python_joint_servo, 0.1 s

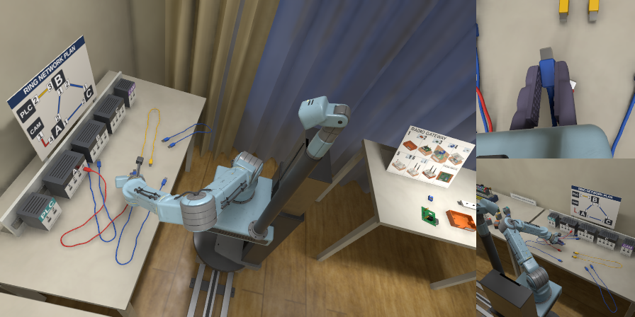R joints -72 62 -59 117 -17 31 -84, 511 91 86, 33 -73 -60, -91 -41 0, 15. Torso joints 485. Base. Camera 195 690 1105, -8 -63 -77, -96 -15 22
arm.servo_j([-1.252, 1.076, -1.033, 2.042, -0.292, 0.547, -1.467])
arm.gripper.move(0.015)
torso.move(0.485)
base.move(0.000, 0.000, 0.000)

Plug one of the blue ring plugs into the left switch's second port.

arm.servo_j([-1.253, 1.072, -1.035, 2.040, -0.318, 0.402, -1.469])
arm.gripper.move(0.000)
